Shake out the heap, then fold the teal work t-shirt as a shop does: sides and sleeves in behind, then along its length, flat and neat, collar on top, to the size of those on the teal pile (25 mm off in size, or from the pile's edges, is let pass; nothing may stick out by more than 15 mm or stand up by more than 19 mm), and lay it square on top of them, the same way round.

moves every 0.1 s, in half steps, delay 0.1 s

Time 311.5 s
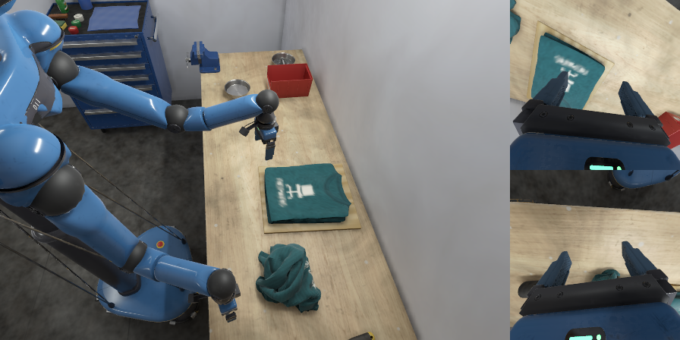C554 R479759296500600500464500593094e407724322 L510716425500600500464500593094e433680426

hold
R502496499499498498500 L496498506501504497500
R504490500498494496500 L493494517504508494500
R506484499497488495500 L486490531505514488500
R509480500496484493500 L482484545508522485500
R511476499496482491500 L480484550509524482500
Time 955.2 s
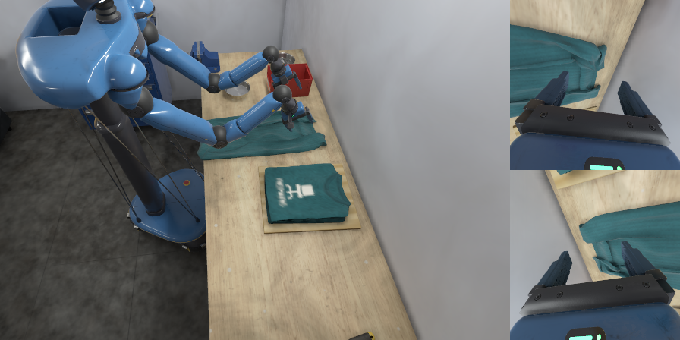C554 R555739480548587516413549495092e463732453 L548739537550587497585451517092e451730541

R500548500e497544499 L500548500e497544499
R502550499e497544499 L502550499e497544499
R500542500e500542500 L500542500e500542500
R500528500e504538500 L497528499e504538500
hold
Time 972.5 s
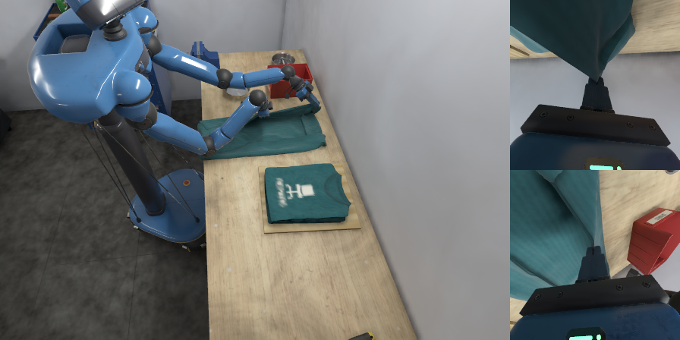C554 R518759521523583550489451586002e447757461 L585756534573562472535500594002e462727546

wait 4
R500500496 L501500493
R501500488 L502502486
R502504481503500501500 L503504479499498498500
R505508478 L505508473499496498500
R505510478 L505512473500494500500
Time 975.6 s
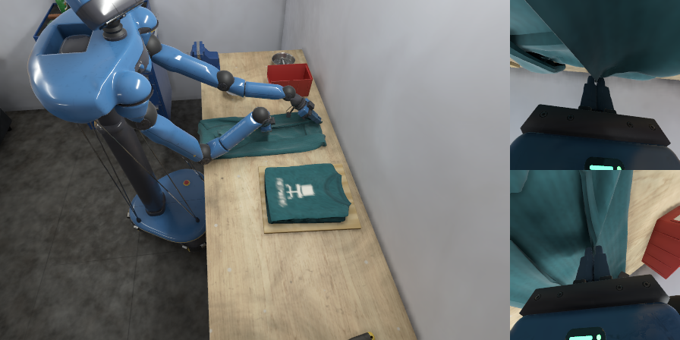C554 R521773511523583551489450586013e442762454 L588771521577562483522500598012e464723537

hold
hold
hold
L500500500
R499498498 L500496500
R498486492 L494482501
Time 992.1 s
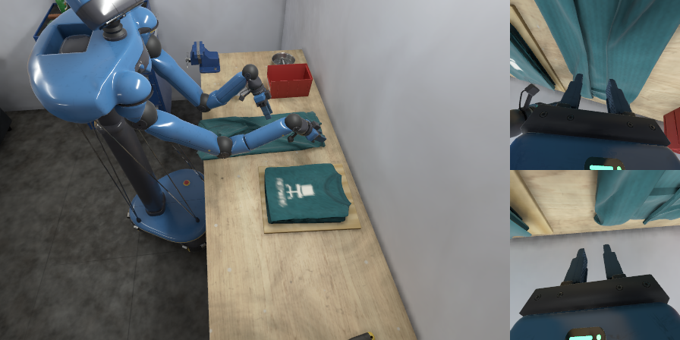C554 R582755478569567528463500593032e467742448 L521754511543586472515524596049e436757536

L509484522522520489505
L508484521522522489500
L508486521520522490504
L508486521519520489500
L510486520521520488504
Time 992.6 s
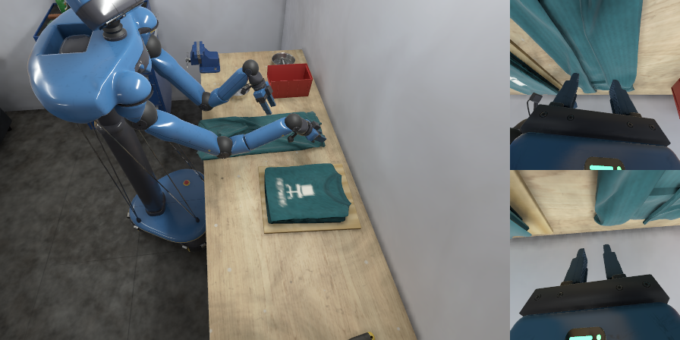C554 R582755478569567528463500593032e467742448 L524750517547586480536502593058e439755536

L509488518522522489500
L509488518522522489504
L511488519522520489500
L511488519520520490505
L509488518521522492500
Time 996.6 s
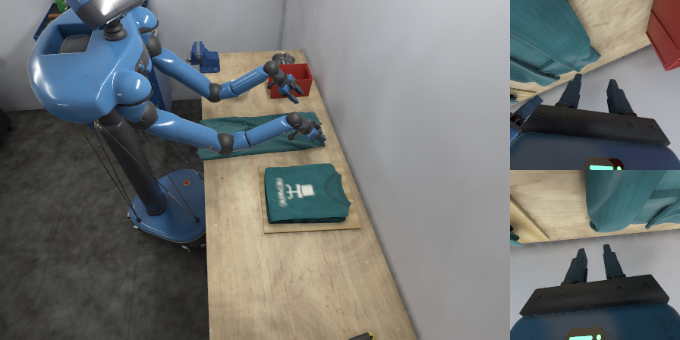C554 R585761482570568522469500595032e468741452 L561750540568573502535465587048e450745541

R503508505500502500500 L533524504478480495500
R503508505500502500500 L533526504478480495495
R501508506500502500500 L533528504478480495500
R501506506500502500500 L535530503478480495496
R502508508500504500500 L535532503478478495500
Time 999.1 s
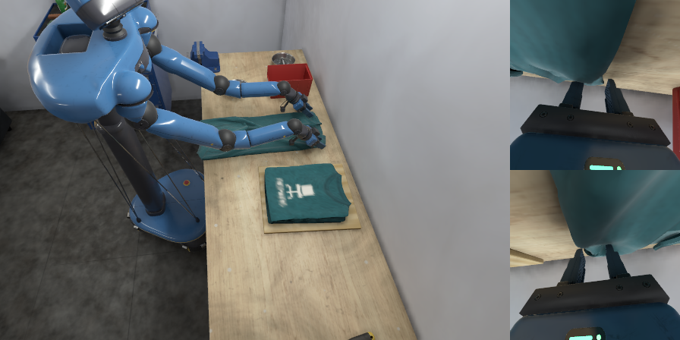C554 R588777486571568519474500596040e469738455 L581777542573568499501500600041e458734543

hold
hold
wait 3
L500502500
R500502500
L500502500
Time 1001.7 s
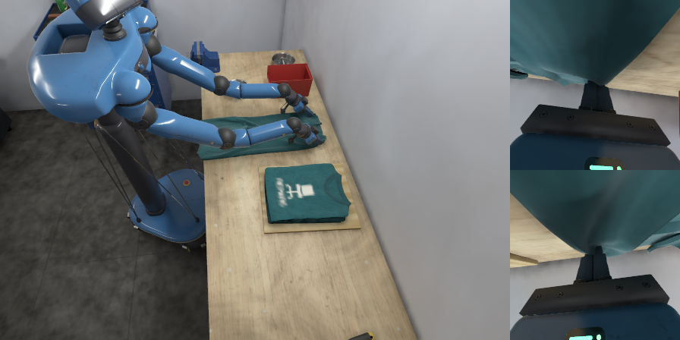C554 R588777490571568519473501596006e469737457 L581778539573568499501500600005e459733541

R488480499503500496500 L488480497498500496500
R479466497502500495500 L479462497499500494500
R469454495503500492500 L470448499500500491500
R463448493502500490500 L465446497500500491500
R463448493502500490500 L464448495500500491500
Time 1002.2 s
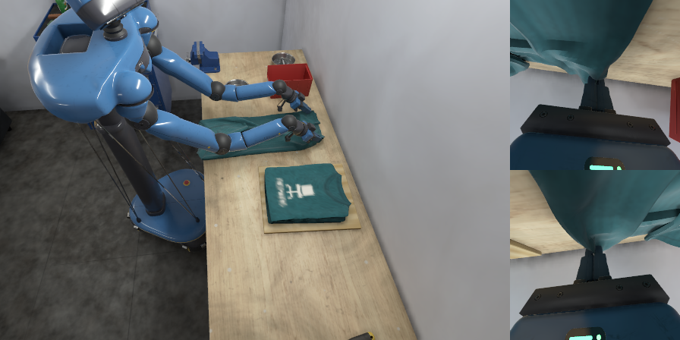C554 R582769489574564521473500596005e464744455 L576769538577564499501500600005e453742541

R466450494503500492500 L464452495499500489500
R466452494503500492500 L467452496500500491500
R466452494503502492500 L467452496500500491500
R466452494503502492500 L466450494500500491500
R466450494501500493500 L464452495501500493500
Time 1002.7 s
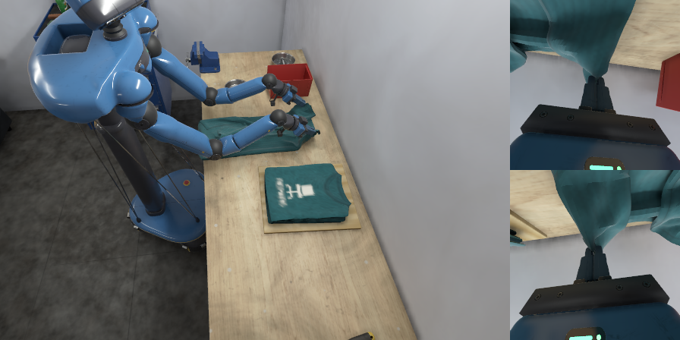C554 R572756487579558522474500597005e456753453 L566756537582557499501500600005e444751541

R464450495501500493500 L464450495499500494500
R464452495502500495500 L464450495499500494500
R464450495502500495500 L464452495501500493500
R464452495501500493500 L464452495501500493500
R464452495503500492500 L464452495499500494500
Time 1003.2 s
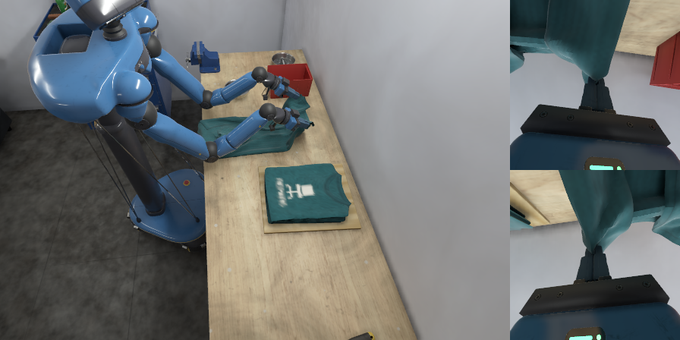C554 R562742486582552522474500597005e451756453 L556742536586552499501500600005e439755540

R463452493503500492500 L463452493499500494500
R462454494501500493500 L463452493501500493500
R462454494502500495500 L462454494501500493500
R461454492502500495500 L462454494499500494500
R461454492501500493500 L460454495498500492500
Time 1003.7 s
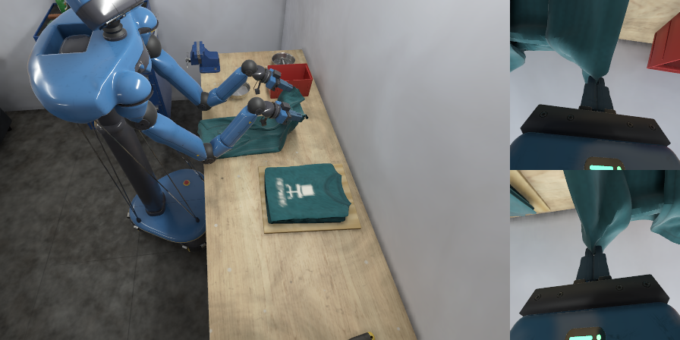C554 R552729484586546523474499597005e448759453 L545729534589546499501500600005e436757539

R463456493501500493500 L462456494500500491500
R469464495502500495500 L469466495
R477476498502500495500 L478474495500500496500
R488488499 L488486497
hold
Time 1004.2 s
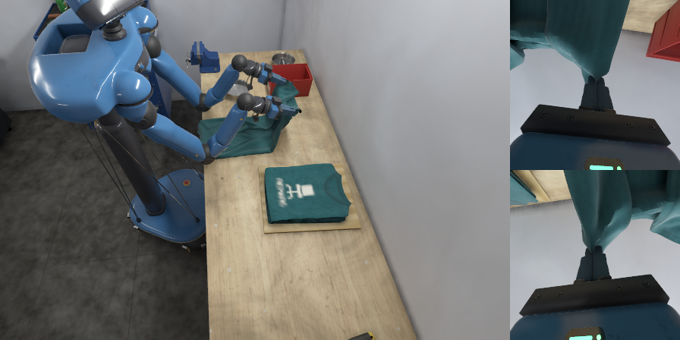C554 R543720483588541524474500597005e446760453 L537720533591541499501501600005e434759538

hold
hold
hold
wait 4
R496498497 L496498502
R491496495 L492496502
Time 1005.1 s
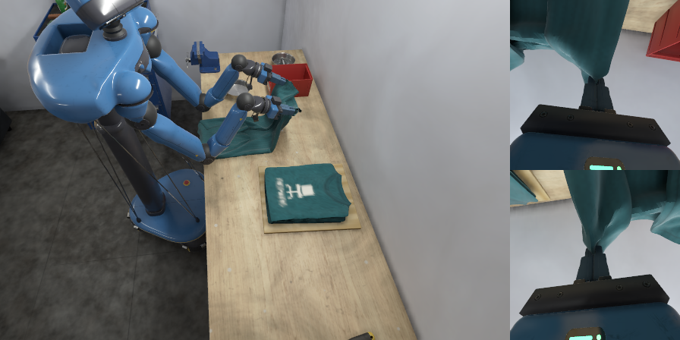C554 R543720483588541524474500597005e446760453 L537720533591541499501501600005e434759538

R487492491 L485494501
R483490488 L481492502
R481492489 L479492503
R484494490 L481492502
R487494491 L486492503
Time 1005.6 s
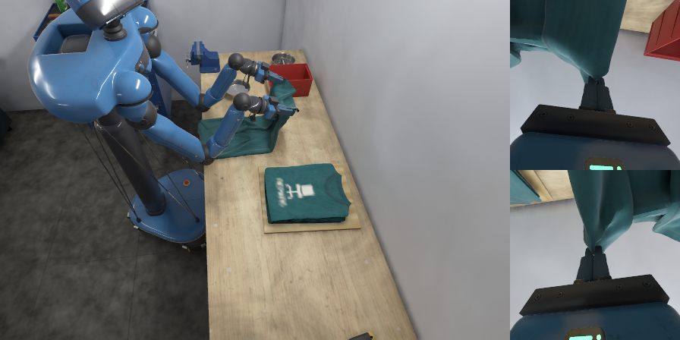C554 R539718480588541524474500596005e445761452 L532718533591541499501501600005e433760538

R490494494 L489494501
hold
R499500498
hold
R499498498500498500500
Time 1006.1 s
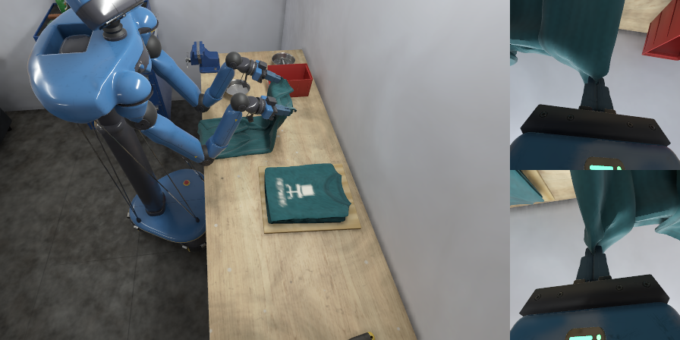C554 R538717479588541524474500597005e445761452 L531717534591541499501501600005e433760538

R498498501
hold
hold
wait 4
B496500500
B485500500
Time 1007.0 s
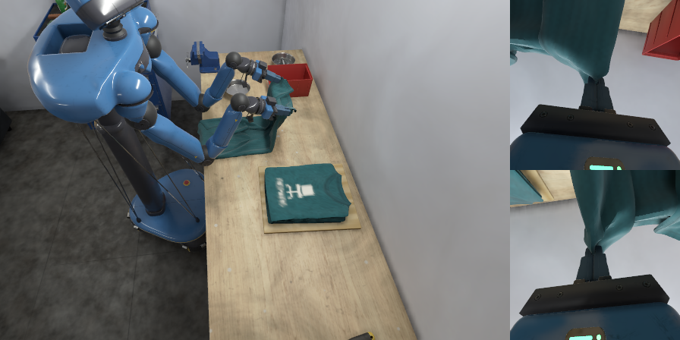C554 R538717479588541525473500596005e445761451 L531717533591541499501501600005e433760538

B470500500
L488492499502500499500 B457500500
B448500499
B445501499
B447501500
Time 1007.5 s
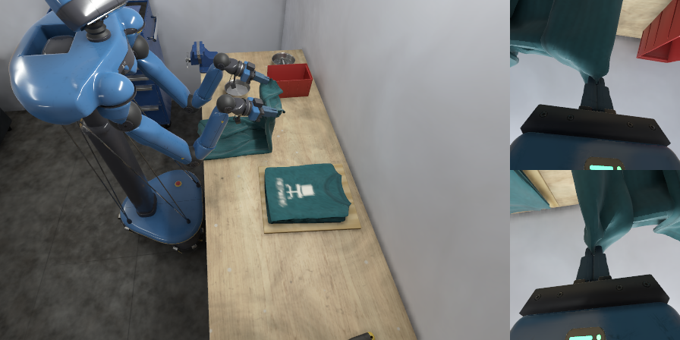C554 R520717476588541525473500596005e428761449 L514717531591541499501500600005e415760535

B454500500
B465500500
R508504498 B479500500
hold
hold
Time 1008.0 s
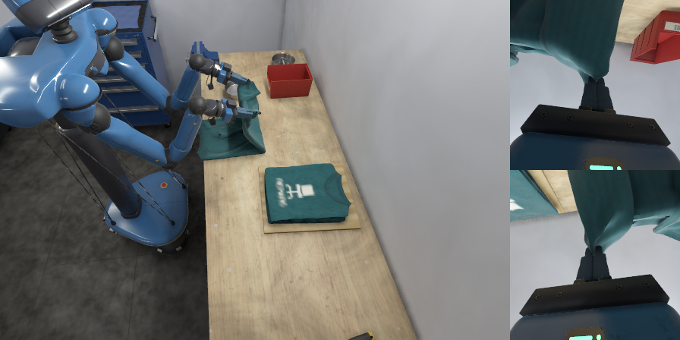C554 R497716473588540525473500596005e405761445 L490717527591540499501500600005e393760532

hold
hold
hold
hold
hold
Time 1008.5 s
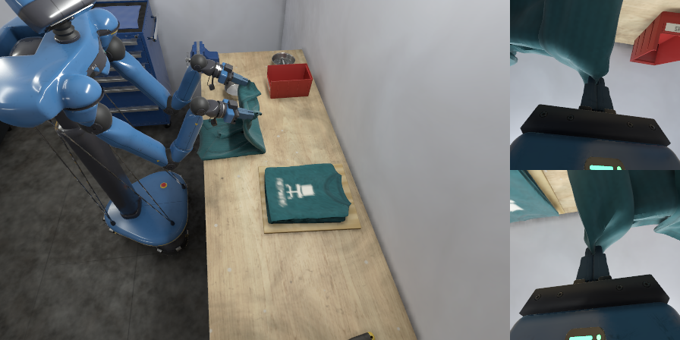C554 R498717473588541525473500596005e406761445 L491717527591541499501500600005e393760532

hold
L503502501
hold
hold
hold
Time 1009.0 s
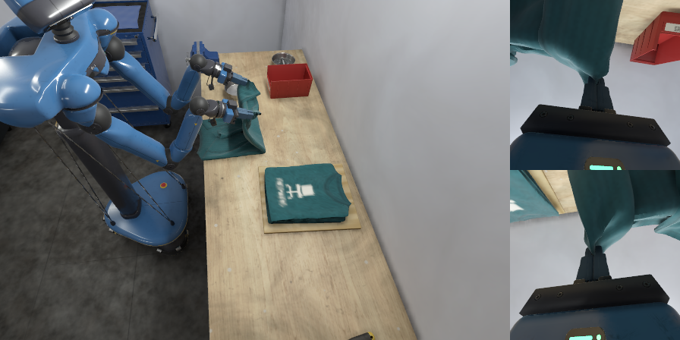C554 R498717473588541525473500596005e406761445 L491717528591541499501500600005e393760532

hold
hold
R496508500 L496508500
R488520497 L487518502
R479530497501500497500 L477530502501500497500
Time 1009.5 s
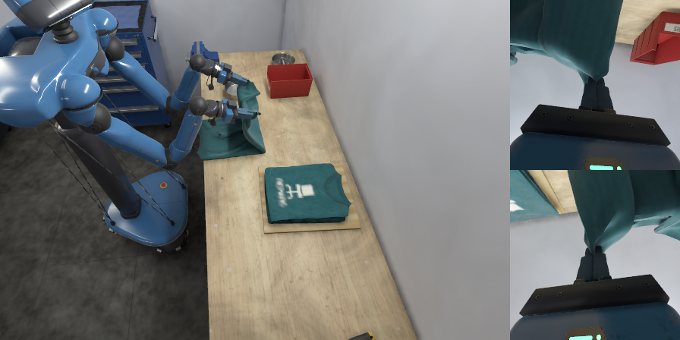C554 R497719473588541525473500596005e403762445 L491719528591541499501500600005e391761532

R473536495 L472538502500500496500
R471540496500500496500 L470540501
R471540496 L470540501499500498500
R471542496501502497500 L470540499500500496500
R471540494 L470540497
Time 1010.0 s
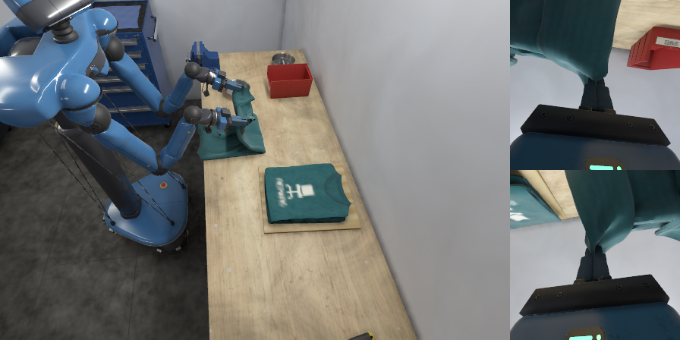C554 R491728472589538525473500596005e392768441 L484728528592539499501500600005e379767533

R469540495 L468540498
R467538496499498498500 L468540498
R467538496 L467538496499500498500
R467538496502498499500 L467538496
R467538496 L467538496500502500500
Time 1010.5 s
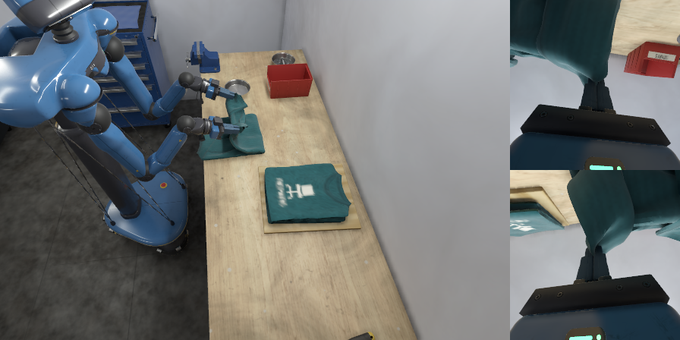C554 R482739470589537525473500596005e376773436 L475739527593537499501500600005e363773535

R466538494 L466538494
R464538495499498498500 L466538494501502497500
R464538495 L464538495
R465536497502498495500 L464536495500502496500
R465534497503498492500 L464534495499502494500
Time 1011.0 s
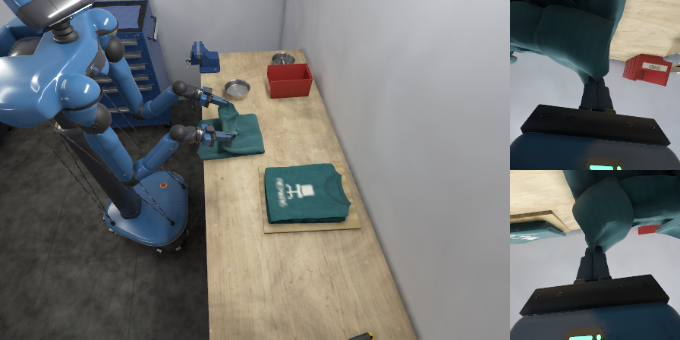C554 R473750469589536526472500596005e359775430 L466750526593536497503500600005e346775536

R462534496501498493500 L464534495498502492500
R464534495503498492500 L464532495499502489500
R467534496505500487500 L466534494499500485500
R467530496506500481500 L467532496499500480500
R471522496506500481500 L472524498499500480500
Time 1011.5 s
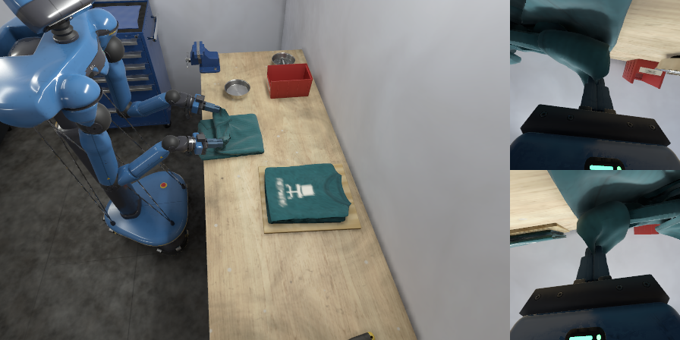C554 R463759468592527528471500596005e341773423 L456759524596527496504500600005e326774540

R480516496504500485500 L481516498499500485500
R491510500 L490508498
R498504501501500497500 L497504499501500497500
hold
hold
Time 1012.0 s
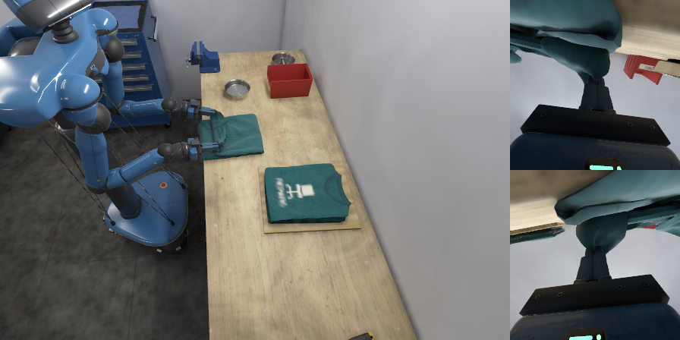C554 R459763468594516529470500595005e332770418 L451763524599516496504500600005e317771542

hold
hold
hold
hold
hold
R492504497503500492500 L494502501498500492500
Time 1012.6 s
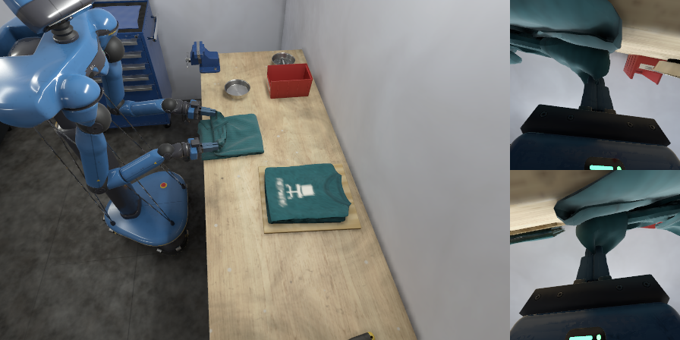C554 R459763468594516529470500596005e332770418 L451763524599515496504500600005e317771542

R485510496506500484500 L485508501498500483500
R482512495506500481500 L482510500499500480500
R483508497505500482500 L483508497500500482500
R488506499503498488500 L488506497499502489500
R496502500
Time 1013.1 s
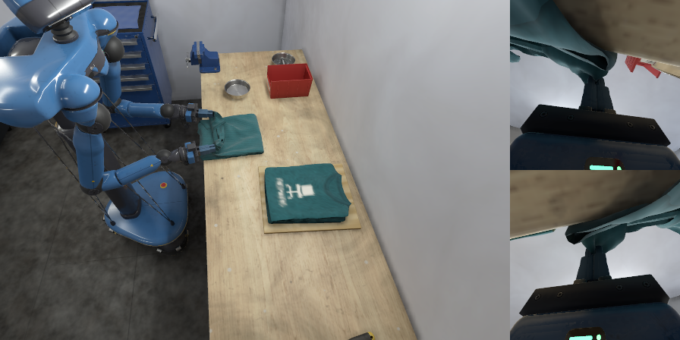C554 R455766467595500530470500595005e327768415 L448765524600501495505500600005e311769544

L500500500499500498500
hold
hold
hold
R496500500500502500510 L496500500502500499511
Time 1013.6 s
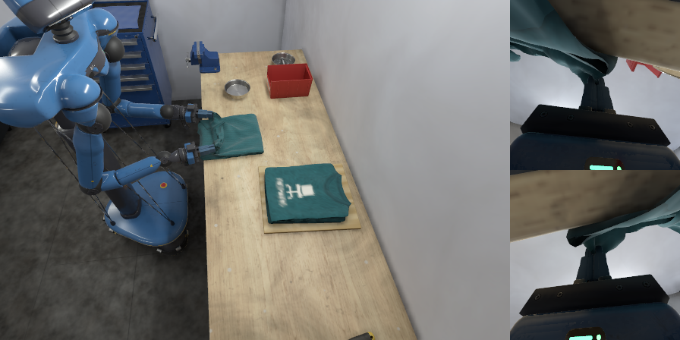C554 R455766467595500530470500595005e326768415 L448765524600500495505500600005e311769544

R491500500500502500523 L490500498502500499524
R488500499 L487500500
R488498497 L486500503
R482496495 L481496502
R474492493 L473494500
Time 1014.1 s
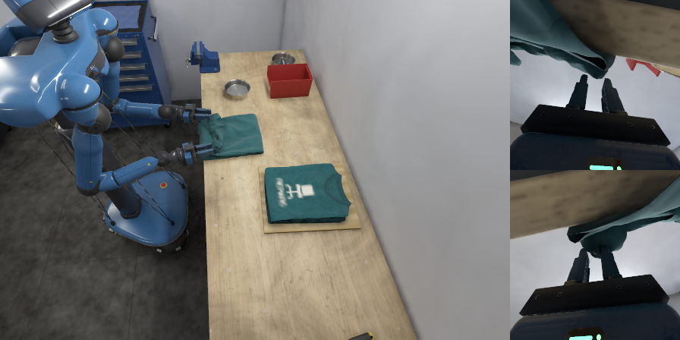C554 R452766466596500530470500596028e325767413 L445766524600500495505500600029e309768545

R455488486500500504500 L453488500500500504500
R437482480497500508500 L435482503500500509500
R427474478496500511500 L424476504502500513500
R431472478495500513500 L428472504501500515500
R460482486498500510500 L459482502
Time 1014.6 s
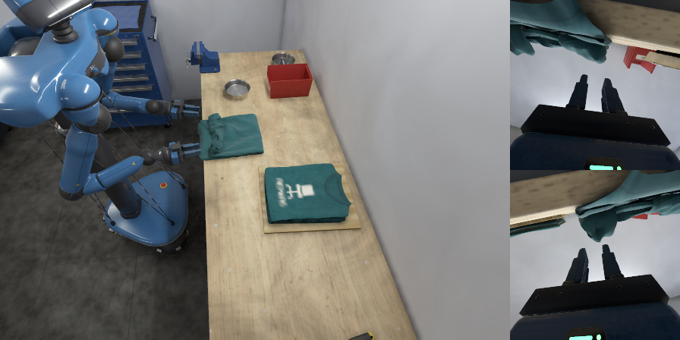C554 R437761462595507530470500596028e315759403 L429761524600508495505500600029e296761552

L489494501
hold
hold
hold
hold
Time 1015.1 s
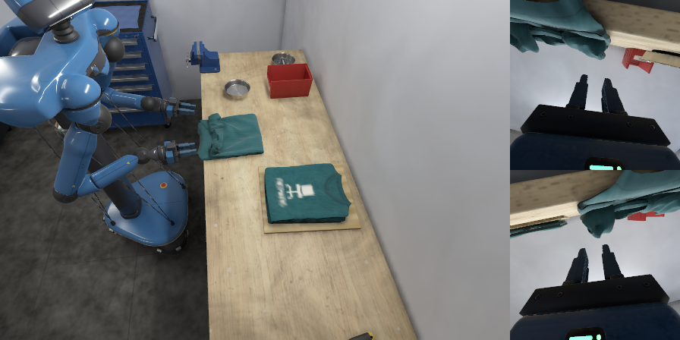C554 R434760461595510530470500596028e312755398 L426760524599510495505500600029e293758557

R498498501
R498498501 L498500501
hold
hold
L500498500
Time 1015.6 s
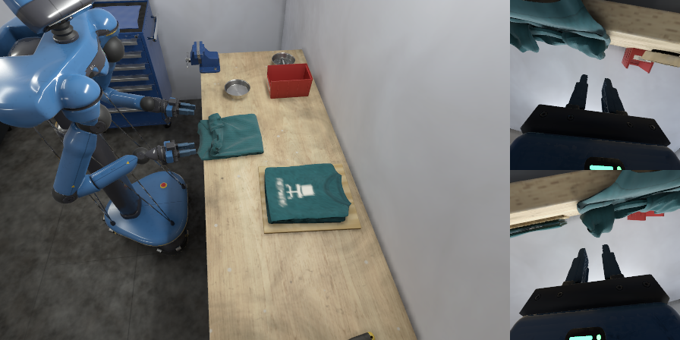C554 R433759461595510529470500596028e312755398 L425760524599510495505500600029e292757557

R500492500e502492499 L500492500e504494503
R500480500e502480499 L500480500e504480503
R500466500e500466500 L500466500e504466503
R500456500e500460500 L500454500e503460501
R500448500e500458500 L500448500e503460501
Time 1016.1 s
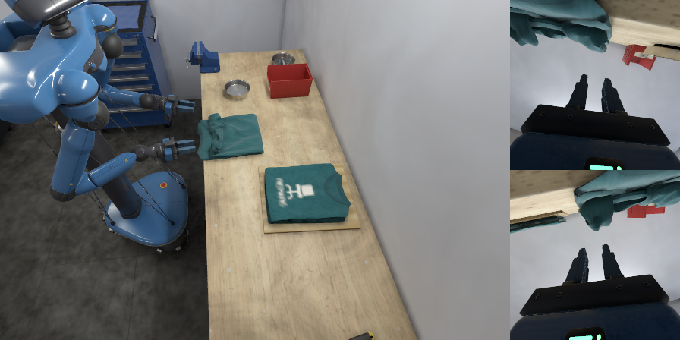C554 R433753461595510529470500596028e312751397 L425754524599510495505500600029e293753557

R500450500e500460500 L500450500e502460499
R500458500e500460500 L500456500e502460499
R500460500e500460500 L500460500e501460502
R500462500e500460500 L500462500e501460502
R500462500e500460500 L501462502e500460500
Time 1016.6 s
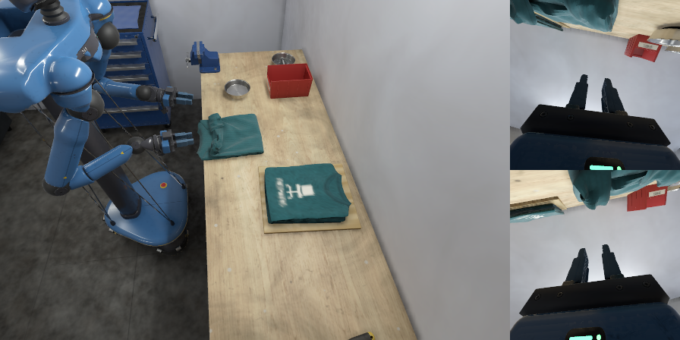C554 R433741461595510529470500596028e312740397 L425741524599510495505500600029e293742557

R500460500e500460500 L501460502e502460499
R500460500e500460500 L500460500e501460502
R500462500e500460500 L500462500e501460502
R500462500e500460500 L500462500e501460502
R500468500e500460500 L500468500e501460502
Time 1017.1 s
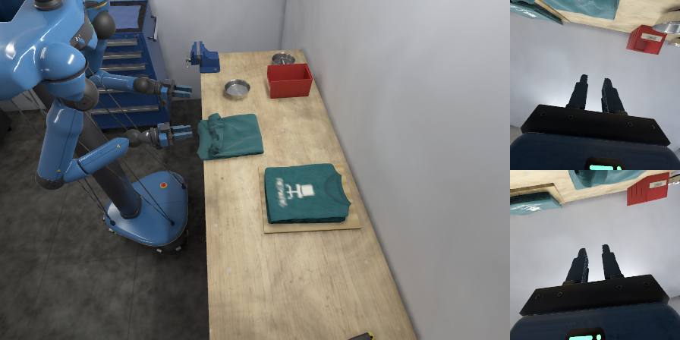C554 R433730461595510529470500596028e312729397 L425730524599510495505500600029e293731557

R500482500e500470500 L500482500e501470502
hold
hold
hold
hold
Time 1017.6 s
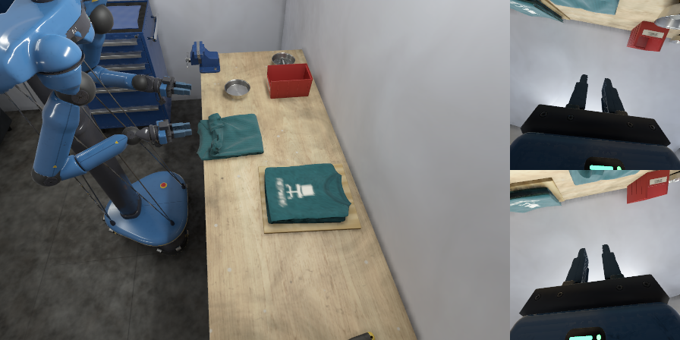C554 R433727461595510529470500596028e312723397 L425727524599510495505500600029e293725557

hold
R511500499494500505503 L510500502504500507503
R521502501487500511510 L521500503509500514510
R532502507484498517500 L532502502512502521500
R540504509479496521510 L540504500515502526517
R541506511477496522500 L543506501518504527500
